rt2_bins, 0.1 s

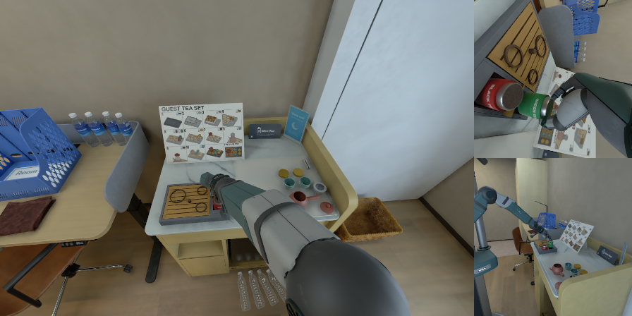R 135 676 116, 54 41 -74, -60 80 0, 25, tips 15 19 124, 16 73 125, 6 45 63. Base. Head 60 45. Camera -19 244 695, 35 62 -70, 87 -50 0

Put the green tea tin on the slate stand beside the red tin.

0 128 128 126 127 128 128 229 128 128 128 128 128 128 128 128 128 128 128 128 128 128
